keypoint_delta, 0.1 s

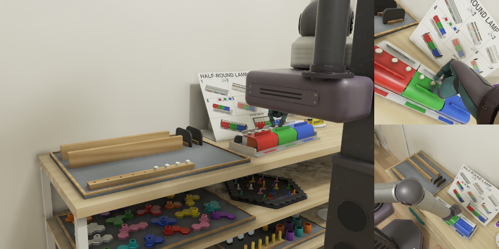R 355 287 1313, -2 100 0, -64 -1 77, 7, tips 15 31 124, 15 63 125, 7 44 74, -10 40 66, -21 39 59. Base. Camera 369, 0 22 98, 100 -1 0

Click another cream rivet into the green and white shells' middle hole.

R498494499507500497501500504t500500500i500500500m500500500r500500500l500500499 B500500500
